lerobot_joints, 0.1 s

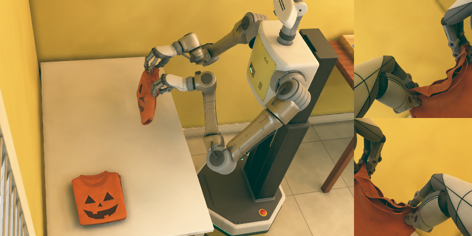R joints 15 31 -27 141 -2 -70 37, 574 -172 1060, 59 15 -79, 77 20 61, 2, tips 16 37 135, 26 55 136, 2 55 137, -11 48 131. L joints 43 22 -63 127 -21 -91 66, 571 -28 1061, 60 -13 -79, -77 17 -61, 2, tips 16 -38 135, 26 -53 136, 10 -57 138, -11 -52 132. Torso joints 754. Base. Camera 932 1303 2365, -23 -65 -72, -97 21 12
{"right_j1.pos": 15.0, "right_j2.pos": 30.9, "right_j3.pos": -27.0, "right_j4.pos": 140.8, "right_j5.pos": -1.9, "right_j6.pos": -70.3, "right_j7.pos": 36.5, "right_grip.pos": 2, "right_thumb_x.pos": 16.3, "right_thumb_y.pos": 37.3, "right_thumb_z.pos": 134.9, "right_index_x.pos": 25.7, "right_index_y.pos": 54.9, "right_index_z.pos": 136.0, "right_middle_x.pos": 1.5, "right_middle_y.pos": 55.4, "right_middle_z.pos": 136.7, "right_ring_x.pos": -11.1, "right_ring_y.pos": 48.5, "right_ring_z.pos": 130.5, "left_j1.pos": 42.7, "left_j2.pos": 22.3, "left_j3.pos": -63.4, "left_j4.pos": 127.3, "left_j5.pos": -20.7, "left_j6.pos": -90.6, "left_j7.pos": 66.4, "left_grip.pos": 1, "left_thumb_x.pos": 16.3, "left_thumb_y.pos": -37.7, "left_thumb_z.pos": 135.2, "left_index_x.pos": 26.1, "left_index_y.pos": -53.4, "left_index_z.pos": 135.5, "left_middle_x.pos": 10.1, "left_middle_y.pos": -57.5, "left_middle_z.pos": 138.0, "left_ring_x.pos": -11.0, "left_ring_y.pos": -51.9, "left_ring_z.pos": 131.8, "t1.pos": 754.5, "forward.pos": 0.0, "left.pos": 0.0, "turn_left.pos": 0.0}

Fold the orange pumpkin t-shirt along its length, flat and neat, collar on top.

{"right_j1.pos": 19.4, "right_j2.pos": 33.5, "right_j3.pos": -27.1, "right_j4.pos": 139.3, "right_j5.pos": 8.6, "right_j6.pos": -75.9, "right_j7.pos": 36.1, "right_grip.pos": 0, "right_thumb_x.pos": 21.9, "right_thumb_y.pos": 77.7, "right_thumb_z.pos": 114.9, "right_index_x.pos": 18.8, "right_index_y.pos": 31.4, "right_index_z.pos": 124.1, "right_middle_x.pos": 5.6, "right_middle_y.pos": 41.2, "right_middle_z.pos": 128.6, "right_ring_x.pos": -11.1, "right_ring_y.pos": 51.3, "right_ring_z.pos": 131.7, "left_j1.pos": 42.9, "left_j2.pos": 20.7, "left_j3.pos": -60.1, "left_j4.pos": 127.5, "left_j5.pos": -12.1, "left_j6.pos": -96.2, "left_j7.pos": 64.3, "left_grip.pos": 0, "left_thumb_x.pos": 22.4, "left_thumb_y.pos": -80.3, "left_thumb_z.pos": 114.1, "left_index_x.pos": 18.8, "left_index_y.pos": -31.1, "left_index_z.pos": 124.3, "left_middle_x.pos": 5.0, "left_middle_y.pos": -40.2, "left_middle_z.pos": 128.9, "left_ring_x.pos": -11.0, "left_ring_y.pos": -52.1, "left_ring_z.pos": 131.3, "t1.pos": 754.4, "forward.pos": 0.2, "left.pos": -0.1, "turn_left.pos": 0.0}
